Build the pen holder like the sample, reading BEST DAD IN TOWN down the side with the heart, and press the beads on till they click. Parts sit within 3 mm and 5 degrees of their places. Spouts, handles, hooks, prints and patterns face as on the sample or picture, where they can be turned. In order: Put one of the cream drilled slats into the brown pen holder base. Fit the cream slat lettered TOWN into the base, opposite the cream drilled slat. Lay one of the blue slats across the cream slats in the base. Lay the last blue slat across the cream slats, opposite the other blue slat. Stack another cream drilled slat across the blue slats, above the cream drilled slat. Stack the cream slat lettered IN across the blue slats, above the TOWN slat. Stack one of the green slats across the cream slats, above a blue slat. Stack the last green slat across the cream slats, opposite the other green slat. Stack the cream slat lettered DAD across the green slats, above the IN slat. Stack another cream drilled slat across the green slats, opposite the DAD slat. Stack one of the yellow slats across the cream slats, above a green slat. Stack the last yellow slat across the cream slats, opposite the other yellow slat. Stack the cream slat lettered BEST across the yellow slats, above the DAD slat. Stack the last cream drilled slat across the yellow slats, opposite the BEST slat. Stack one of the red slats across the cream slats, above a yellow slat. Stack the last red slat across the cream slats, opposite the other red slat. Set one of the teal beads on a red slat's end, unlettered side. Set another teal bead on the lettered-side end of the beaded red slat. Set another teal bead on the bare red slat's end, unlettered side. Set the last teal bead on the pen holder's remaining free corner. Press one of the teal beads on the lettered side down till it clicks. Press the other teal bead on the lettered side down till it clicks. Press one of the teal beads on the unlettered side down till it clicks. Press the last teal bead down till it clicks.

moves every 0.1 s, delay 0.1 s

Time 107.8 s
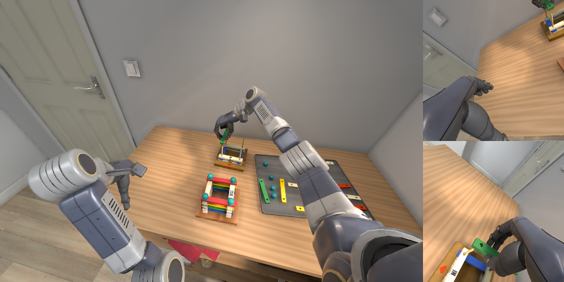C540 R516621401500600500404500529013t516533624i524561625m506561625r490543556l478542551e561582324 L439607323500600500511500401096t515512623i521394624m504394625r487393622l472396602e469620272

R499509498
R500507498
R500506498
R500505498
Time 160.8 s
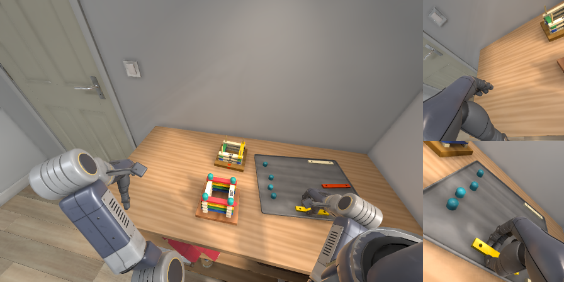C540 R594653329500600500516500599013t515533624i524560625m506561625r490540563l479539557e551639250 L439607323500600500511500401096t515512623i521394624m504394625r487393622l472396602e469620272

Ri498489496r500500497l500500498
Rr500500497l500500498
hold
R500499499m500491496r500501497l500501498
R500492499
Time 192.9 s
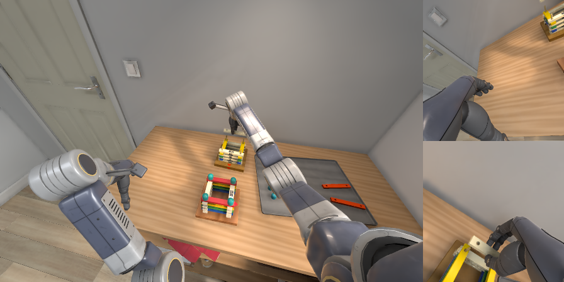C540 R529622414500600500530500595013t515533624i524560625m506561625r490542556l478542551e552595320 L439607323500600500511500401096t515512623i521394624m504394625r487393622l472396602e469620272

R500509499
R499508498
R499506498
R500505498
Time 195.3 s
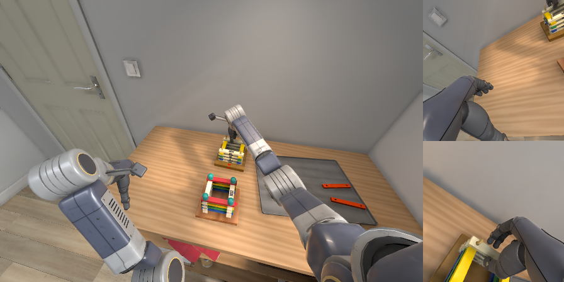C540 R529634414500600500531500595024t515528624i524566626m507566625r490540563l478540557e552600318 L439607323500600500511500401096t515512623i521394624m504394625r487393622l472396602e469620272

Rr500500502
R500491498l501500501
R502482497r500500501l501500501
R511472493500499500500
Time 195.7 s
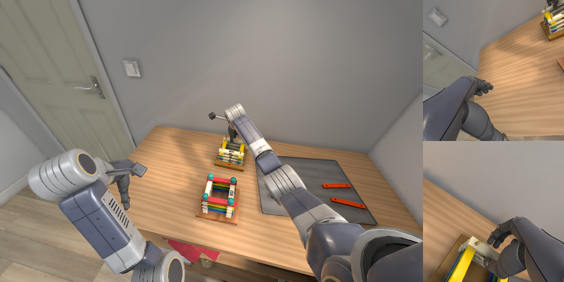C540 R529630414500600500531500595024t515528624i524567626m507566625r490540565l478540559e552599318 L439607323500600500511500401096t515512623i521394624m504394625r487393622l472396602e469620272

R523469487500498500500r500500501
R535478480500497500500
R543492476500496500500
R547502475500496500500e532519480
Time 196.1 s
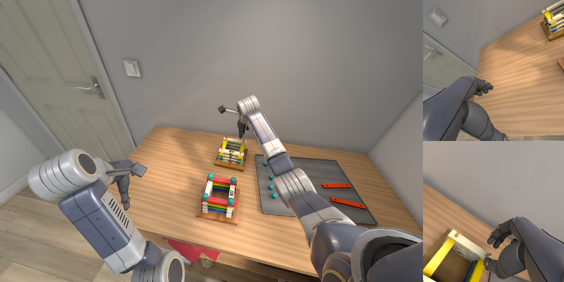C540 R543621406500600500527500596024t515528624i524567626m507566625r490540566l479540559e562604314 L439607323500600500511500401096t515512623i521394624m504394625r487393622l472396602e469620272

R547505475500496500500
R546508474499496500500
R544510474499496500500
R544511475500497500500
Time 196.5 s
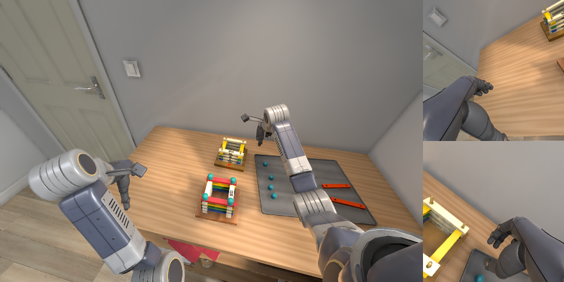C540 R563625395500600500521500598024t515528624i524567626m507566625r490540566l479540559e573612303 L439607323500600500511500401096t515512623i521394624m504394625r487393622l472396602e469620272

R545511476500497500500
R545512475500496500500
R545512475500496500500
R545512475499497500500
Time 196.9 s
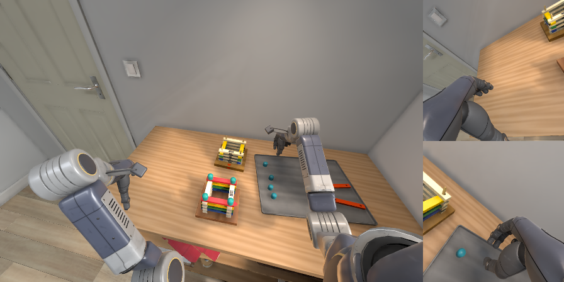C540 R583631385500600501515500599024t515528624i524567626m507566625r490540566l479540559e579619292 L439607323500600500511500401096t515512623i521394624m504394625r487393622l472396602e469620272

R544512475499497500500e513506478
R544512475500496500500
R545512475500496500500
R545511475500496499500
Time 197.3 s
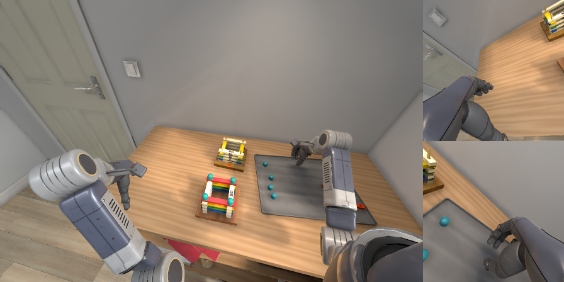C540 R602637374499600500510500600024t515528624i524567626m507566625r490540566l479540559e584622282 L439607323500600500511500401096t515512623i521394624m504394625r487393622l472396602e469620272

R544511476500497499500
R544512476500497500500
R545512475500496500500
R544511475500496500500
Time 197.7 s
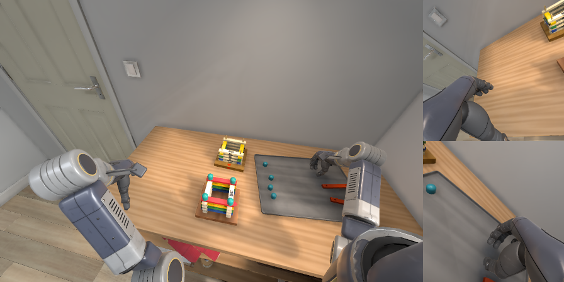C540 R622642363500600500504500600024t515528624i524567626m507566625r490540566l479540559e588622276 L439607323500600500511500401096t515512623i521394624m504394625r487393622l472396602e469620272

R541510477500497500500
R531507482500498499500
R520505488500498499500
R509502494
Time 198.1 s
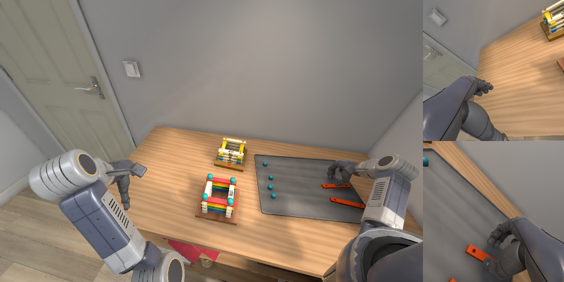C540 R636646356500600500500500600024t515528624i524567626m507566625r490540566l479540559e592620274 L439607323500600500511500401096t515512623i521394624m504394625r487393622l472396602e469620272

R502499498
hold
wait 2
R499504499
R499508499
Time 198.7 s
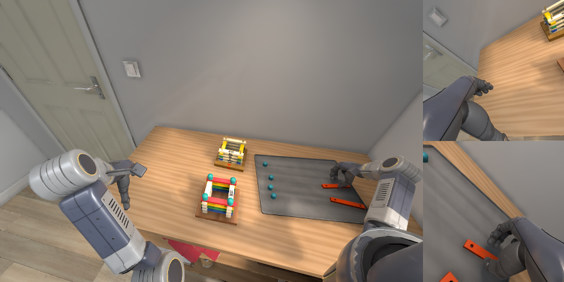C540 R637646355500600500500500600024t515528624i524567626m507566625r490540566l479540559e592620274 L439607323500600500511500401096t515512623i521394624m504394625r487393622l472396602e469620272

R499511499
R499511499
R499510499
R499508499
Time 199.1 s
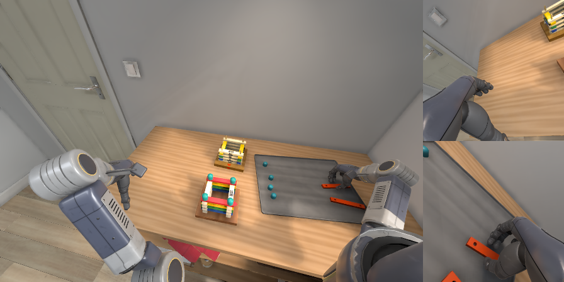C540 R637652355500600500500500600024t515528624i524567626m507566625r490540566l479540559e591621274 L439607323500600500511500401096t515512623i521394624m504394625r487393622l472396602e469620272

R499504499
hold
Rt500504500i500495500m499496500
Rt500505500
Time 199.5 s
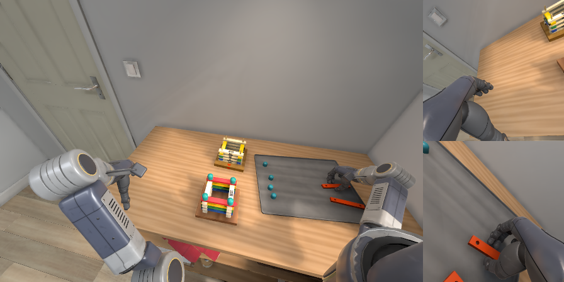C540 R637653356500600500500500600023t515528624i524566626m507565625r490540566l479540559e591621274 L439607323500600500511500401096t515512623i521394624m504394625r487393622l472396602e469620272

Rt500505500i500494500m500496500
Rt500505500i500495500m500496500
Rt500501499i500498499m500498500
Rt501509498i499497499m500498499r500500499
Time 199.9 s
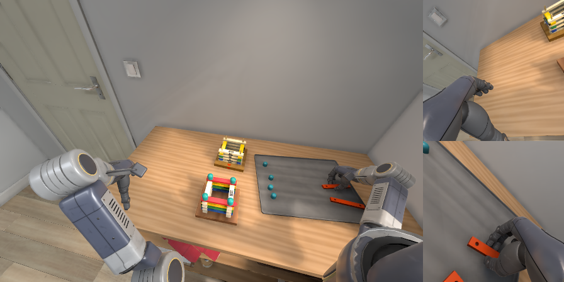C540 R637653356500600500500500600016t515530625i524560626m506561625r490540566l479540559e591621274 L439607323500600500511500401096t515512623i521394624m504394625r487393622l472396602e469620272

Rt502516494i499494497m500495497r500500497l500500498
Rt502522493i499491497m500493496
Rt502520493m499492496r500500497l501500497
Ri498490497r500500497
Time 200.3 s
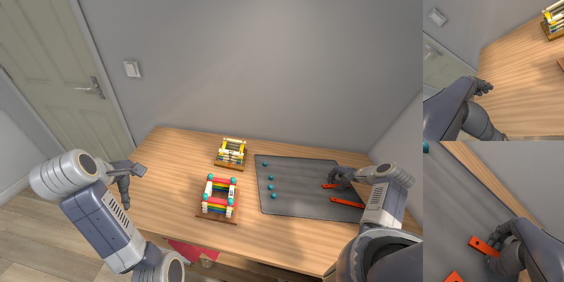C540 R637653356500600500500500600013t515533624i524560625m507561624r490540563l479540557e591621274 L439607323500600500511500401096t515512623i521394624m504394625r487393622l472396602e469620272

Rl501501498
Rr500500497l500501498
R500500499
R500499499r500501497l500500498
R500492499e505497499
R498483500500499500500r500501497l500501498
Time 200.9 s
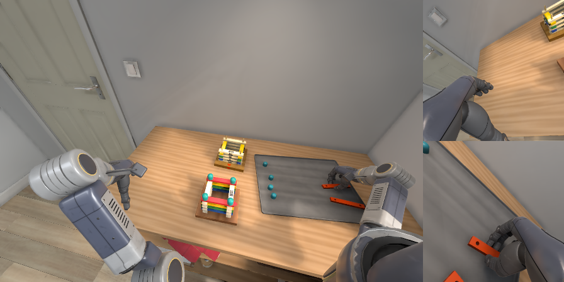C540 R637653356500600500500500600013t515533624i523560625m506561624r490541559l478541553e591621273 L439607323500600500511500401096t515512623i521394624m504394625r487393622l472396602e469620272

R491470503500496500500
R480463506500493500500
R468469511500489500500t502518494r500501499l500500499
R457480515500485500500
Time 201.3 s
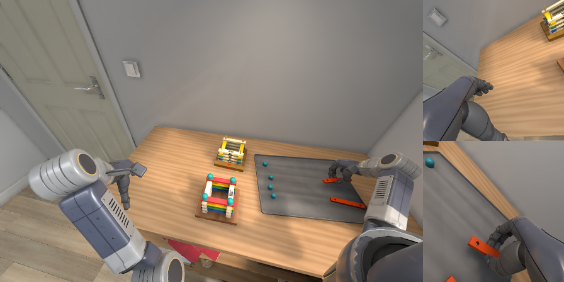C540 R631641358500600500492500600013t515533624i523560625m506561624r490542557l478542552e593618276 L439607323500600500511500401096t515512623i521394624m504394625r487393622l472396602e469620272

R453485518500483500500
R453486518500483500500
R453486517500483501500
R453486517500483501500
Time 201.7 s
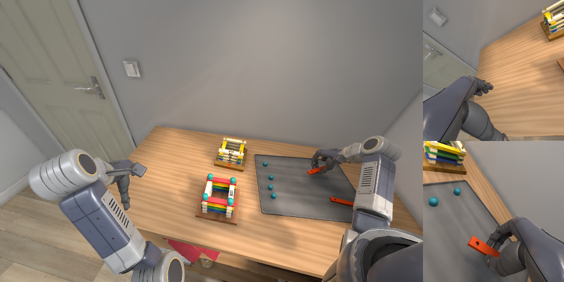C540 R611634366501600500468500595013t515533624i523560625m506561624r490542556l478541551e591616282 L439607323500600500511500401096t515512623i521394624m504394625r487393622l472396602e469620272

R453486517500483500500e498491518
R453486517500483500500e497489519
R453486518500483500500e495488522
R453486518501483501500e492487524
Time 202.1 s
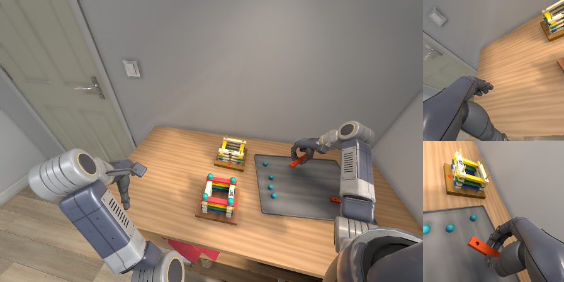C540 R591628374501600500445501583013t515533624i523560625m506561624r490542556l478541551e590612291 L439607323500600500511500401096t515512623i521394624m504394625r487393622l472396602e469620272

R453486517500483501500e491486524
R453485517500484500500
R452487517501484500500
R452488517501483500500
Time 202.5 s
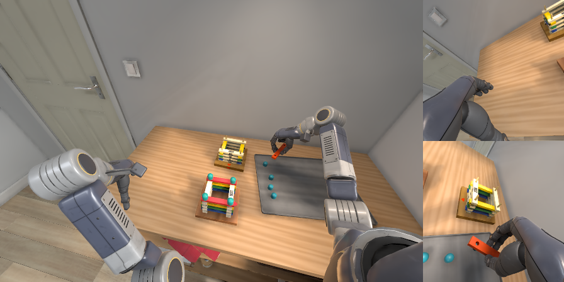C540 R570622383500600500425501567013t515533624i523560625m506561624r490542556l478541551e585605302 L439607323500600500511500401096t515512623i521394624m504394625r487393622l472396602e469620272

R452491518500482500500
R452493518500483500500
R453496517500484500500
R457498515501485501500
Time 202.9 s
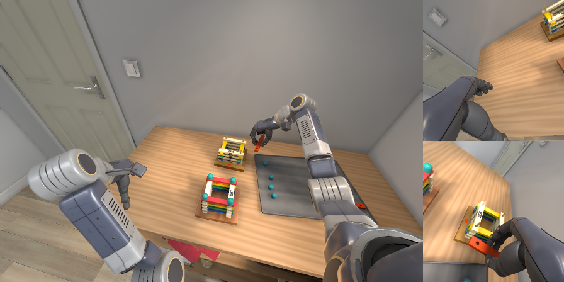C540 R550619391501600499411501545013t515533624i523560625m506561624r490542556l478541551e576596314 L439607323500600500511500401096t515512623i521394624m504394625r487393622l472396602e469620272

R468500511501488501500
R480500506501493500500
R491499502500497500500
R497499500500499500500
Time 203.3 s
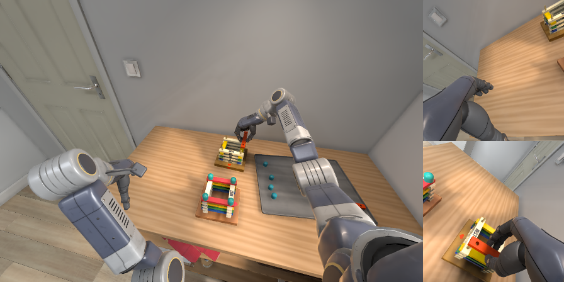C540 R538620396500600500405500531013t515533624i523560625m506561624r490542556l478541551e569590319 L439607323500600500511500401096t515512623i521394624m504394625r487393622l472396602e469620272

hold
R500499498
hold
R500500498
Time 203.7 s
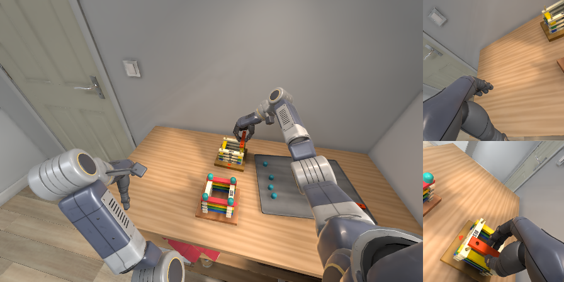C540 R538620396500600500405500530013t515533624i523560625m506561624r490542556l478541551e569590319 L439607323500600500511500401096t515512623i521394624m504394625r487393622l472396602e469620272

R500505498500501500500
R500509498500502500500
R499510499
R499509499
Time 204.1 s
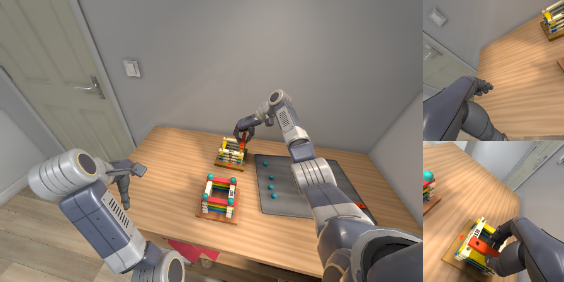C540 R538623396500600500405500532013t515533624i523560625m506561624r490542556l478541551e569592318 L439607323500600500511500401096t515512623i521394624m504394625r487393622l472396602e469620272

R499508498
R499506498
R499505499
R499505499
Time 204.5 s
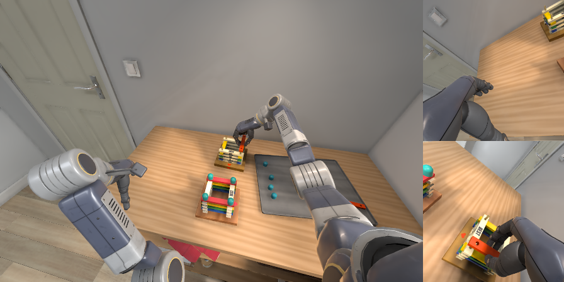C540 R538626396500600500405500532013t515533624i523560625m506561624r490542556l478541551e569593318 L439607323500600500511500401096t515512623i521394624m504394625r487393622l472396602e469620272

R499503498
hold
R500499498
hold
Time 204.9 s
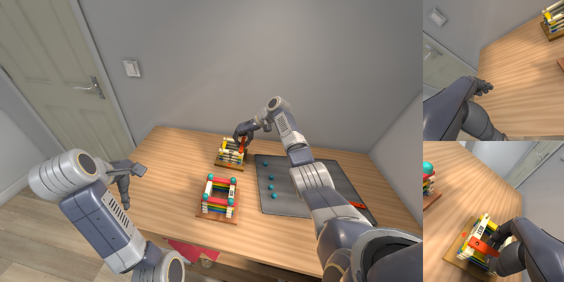C540 R538628396500600500405500532013t515533624i523560625m506561624r490542556l478541551e569594317 L439607323500600500511500401096t515512623i521394624m504394625r487393622l472396602e469620272

hold
R499503499
R499507499
R499508498
R500506498t501514496i499492497m500494498r500501500
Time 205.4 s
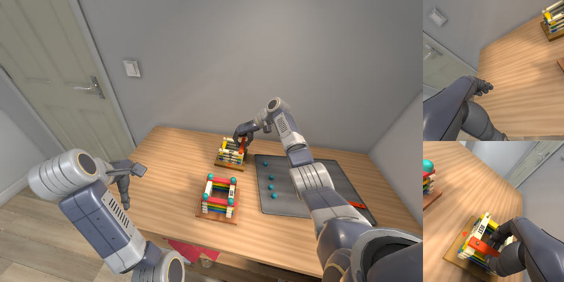C540 R538630396500600499405500532013t515533624i523560625m506561624r490542556l478541551e568595317 L439607323500600500511500401096t515512623i521394624m504394625r487393622l472396602e469620272

R500503499t500505499i500497499m500498499r500501500
Rt500499500i500501500m500501500r500499500
Rt500498500i500502500m500502500r500499500
Rt500497500i500503500m500503500
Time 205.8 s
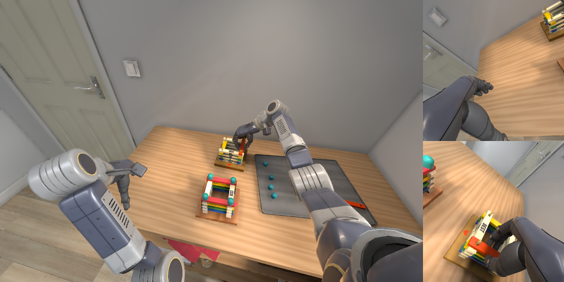C540 R538631396500600499405500532016t515531624i524562625m506562625r490542556l478541551e568595317 L439607323500600500511500401096t515512623i521394624m504394625r487393622l472396602e469620272

Ri500503500m500503500
Ri500503500m500502500r500500501l500500501
Rt500499500r500500503l501499504
Rm500501500r500499504l500499503
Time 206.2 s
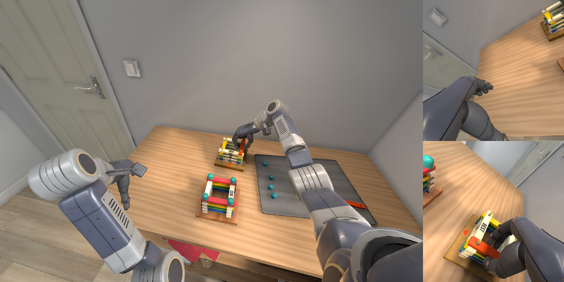C540 R538631396500600500405500532022t514529624i524565625m506565625r490542557l478541552e568595317 L439607323500600500511500401096t515512623i521394624m504394625r487393622l472396602e469620272

Rt501499500i500501500r500498507l501498505
Rr500499505l500500503
Rr500500504l500501503
Rr500500502l500500502
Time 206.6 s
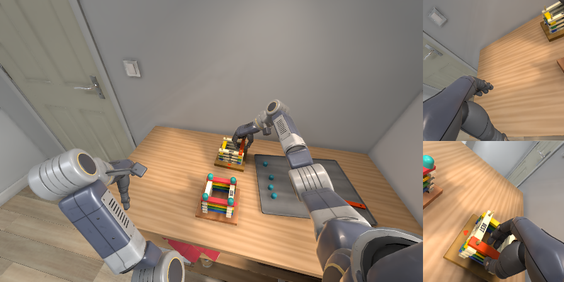C540 R538631396500600500405500532024t515528624i524566625m506566625r490540564l478540557e568595317 L439607323500600500511500401096t515512623i521394624m504394625r487393622l472396602e469620272

R499498498r500500502
R500491498l501499502
R503484496501502500500
R514480490501507500500e516505491
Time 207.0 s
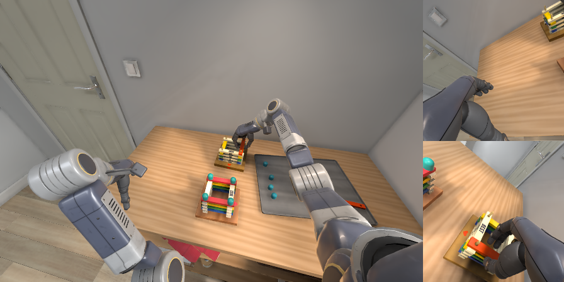C540 R538628396500600500406500533024t515528624i524566625m506566625r490540566l479539559e569595316 L439607323500600500511500401096t515512623i521394624m504394625r487393622l472396602e469620272

R527483482500512500500
R535493477499516500500
R539504475499518500500
R540509475500518500500
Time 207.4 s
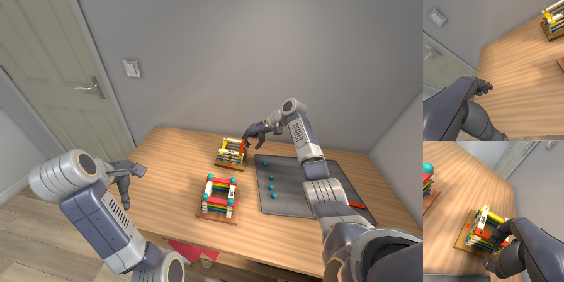C540 R552625387500600500415500553024t515528624i524566625m506566625r490540566l479539560e579605306 L439607323500600500511500401096t515512623i521394624m504394625r487393622l472396602e469620272

R539509475500518500500
R539509475500518500500
R540509475500518500500
R540509475500518500500
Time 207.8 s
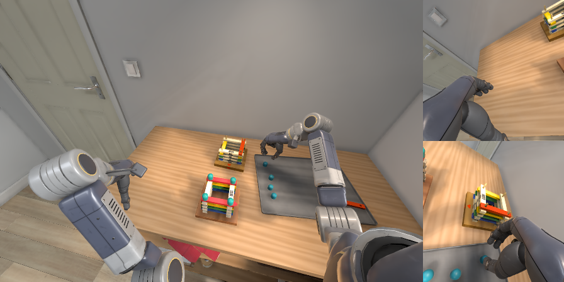C540 R570630376499600501433499574024t515528624i524566625m506566625r490540566l479539560e584616292 L439607323500600500511500401096t515512623i521394624m504394625r487393622l472396602e469620272

R539510475499518499500
R539510475499518499500
R540509475500518500500e503513474
R540509475500518500500
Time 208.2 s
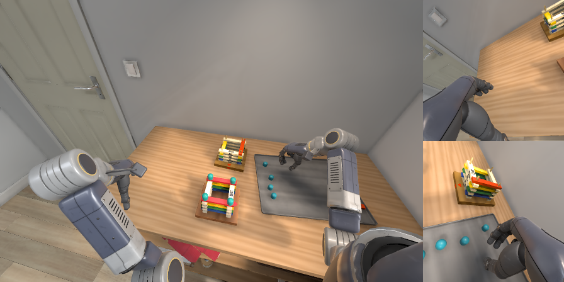C540 R588634366500600500456500590024t515528624i524566625m506566625r490540566l479539560e585622280 L439607323500600500511500401096t515512623i521394624m504394625r487393622l472396602e469620272

R540509475500518500500
R540509475500519499500
R539509475499519499500
R539509475499518500500
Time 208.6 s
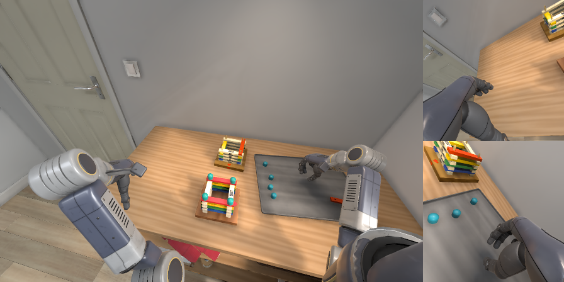C540 R605638355500600500483500599024t515528624i524566625m506566625r490540566l479539560e583627271 L439607323500600500511500401096t515512623i521394624m504394625r487393622l472396602e469620272

R540509475500518500500
R540509475500518499500
R539509475500518499500
R538509476500518500500
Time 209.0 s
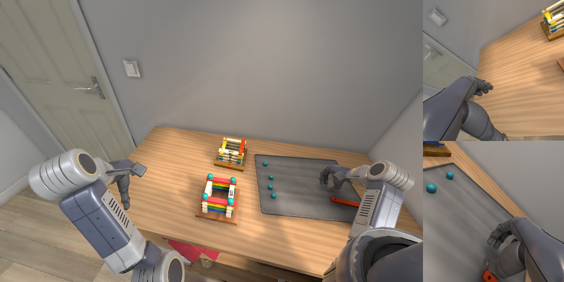C540 R623643344500600500511500599024t515528624i524566625m506566625r490540566l479539560e581629266 L439607323500600500511500401096t515512623i521394624m504394625r487393622l472396602e469620272

R536508477500517500500
R527506482500512499500
R517503489500508499500
R508501494
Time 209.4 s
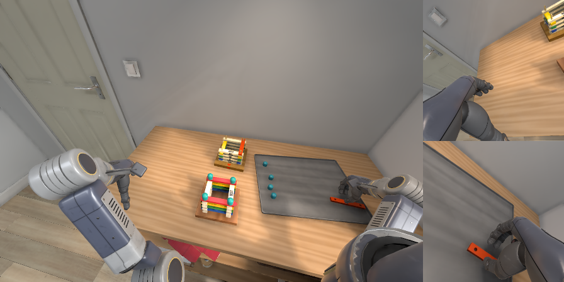C540 R635646337500600500530500595024t515528624i524566625m506566625r490540566l479539560e581630264 L439607323500600500511500401096t515512623i521394624m504394625r487393622l472396602e469620272

hold
hold
R499499500500500500500
hold
R499503499
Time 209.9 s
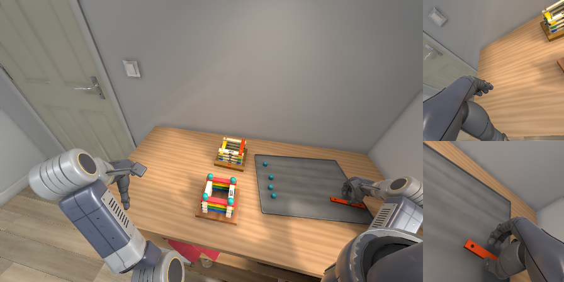C540 R636646336500600500531500595024t515528624i524566625m506566625r490540566l479539560e581630264 L439607323500600500511500401096t515512623i521394624m504394625r487393622l472396602e469620272

R500508499500499500500
R500511499
R500511499
R499510499e498501496
